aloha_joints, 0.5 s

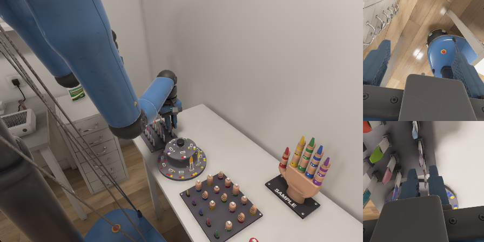R joints -31 9 83 0 -92 -44, 433 -8 75, 0 -1 -100, 96 -26 0, 18. L joints 30 11 98 0 -109 -25, 444 425 173, 0 0 -100, 9 -100 0, 94. Torso joints 814. Base. Camera -40 -596 634, 55 60 -58, 71 -70 -5
[0.522, 0.195, 1.703, -0.002, -1.898, -0.436, 1.00, -0.534, 0.156, 1.446, -0.003, -1.608, -0.771, 0.19, 0.814, 0.000, 0.000, 0.000]

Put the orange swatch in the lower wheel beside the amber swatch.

[0.522, 0.196, 1.703, -0.002, -1.897, -0.436, 1.00, -0.533, 0.156, 1.406, -0.003, -1.565, -0.773, 0.19, 0.814, 0.000, 0.000, 0.000]
